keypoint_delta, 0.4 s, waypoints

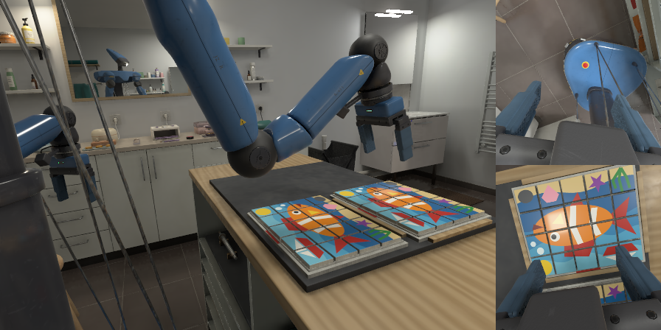R 316 147 640, 28 95 10, 36 -1 -93, 94. L -506 261 752, 0 100 0, 97 0 -25, 94. Base. Camera 1172, -1 25 97, 100 6 0

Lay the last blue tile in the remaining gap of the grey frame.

done
